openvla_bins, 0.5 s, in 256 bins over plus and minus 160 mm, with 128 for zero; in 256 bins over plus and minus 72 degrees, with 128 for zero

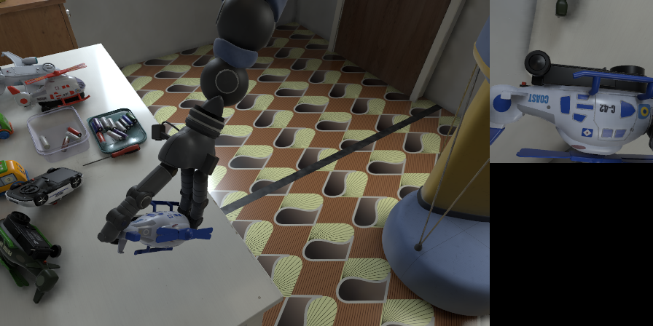R -149 106 572, -44 89 11, 41 10 91, 152, tips 0 -98 173, 15 97 174, -15 93 176. Camera 1378, 2 -71 -71

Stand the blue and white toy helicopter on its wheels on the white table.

139 131 131 98 159 107 255 128 128 128 128 128 128 128 128 128
